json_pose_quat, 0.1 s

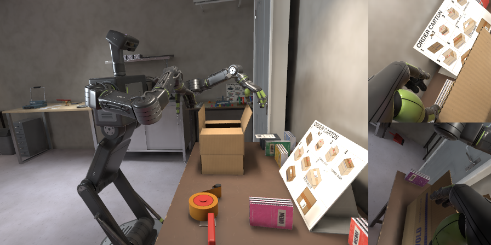R 340 71 327, 1 8 -100, 18 98 8, 96, tips 15 -12 123, 21 106 124, 4 106 125, -12 107 122, -28 104 102. L 689 206 319, 7 -4 -100, -89 45 -8, 44, tips 15 -33 124, 21 -102 125, 4 -83 125, -12 -86 122, -28 -80 109. Base. Camera 721 -1008 528, -33 92 -23, 95 32 -7
{"right": {"position": [0.340, 0.071, 0.327], "rotation": [0.000, 0.089, 0.995, 0.040], "gripper": 0.096, "thumb": [0.015, -0.012, 0.123], "index": [0.021, 0.106, 0.124], "middle": [0.004, 0.106, 0.125], "ring": [-0.012, 0.107, 0.122], "little": [-0.028, 0.104, 0.102]}, "left": {"position": [0.689, 0.206, 0.319], "rotation": [0.018, -0.524, 0.851, -0.034], "gripper": 0.044, "thumb": [0.015, -0.033, 0.124], "index": [0.021, -0.102, 0.125], "middle": [0.004, -0.083, 0.125], "ring": [-0.012, -0.086, 0.122], "little": [-0.028, -0.080, 0.109]}, "base": [0.000, 0.000, 0.000]}

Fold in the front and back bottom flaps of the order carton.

{"right": {"position": [0.343, 0.080, 0.296], "index": [0.022, 0.106, 0.124], "ring": [-0.012, 0.106, 0.122], "little": [-0.029, 0.105, 0.102]}, "left": {"position": [0.687, 0.202, 0.288], "gripper": 0.046, "thumb": [0.015, -0.029, 0.124], "index": [0.021, -0.104, 0.125], "middle": [0.004, -0.078, 0.125], "ring": [-0.012, -0.081, 0.122], "little": [-0.028, -0.075, 0.109]}}
